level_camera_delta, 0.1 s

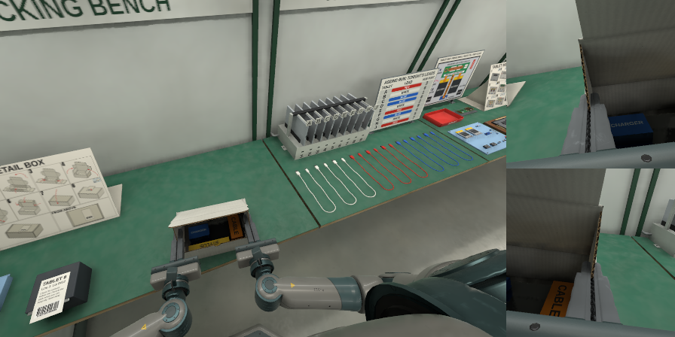R -20 665 390, -24 19 95, 97 1 24, 2. L -255 663 331, -26 19 95, 96 -1 26, 2. Base. Camera 774, 0 72 70, 100 0 0

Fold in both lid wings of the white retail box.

R500500500499500499514 L500502498500500500498 B500500500
